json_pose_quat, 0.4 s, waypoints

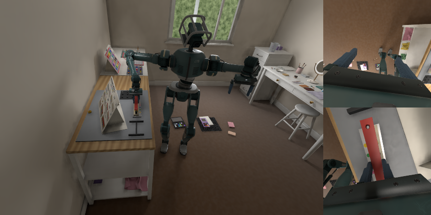R 299 -412 96, 16 4 -99, 24 -97 0, 27. L 478 327 400, 0 0 -100, 0 -100 0, 110. Base. Camera 1451 -95 906, -81 -6 -59, -13 99 7
{"right": {"position": [0.299, -0.412, 0.096], "rotation": [0.012, -0.989, -0.119, -0.083], "gripper": 0.027}, "left": {"position": [0.478, 0.327, 0.400], "rotation": [0.000, 1.000, 0.000, 0.000], "gripper": 0.110}, "base": [0.000, 0.000, 0.000]}

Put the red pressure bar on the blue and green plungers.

{"right": {"position": [0.299, -0.412, 0.086], "rotation": [0.012, -0.989, -0.119, -0.085], "gripper": 0.017}}
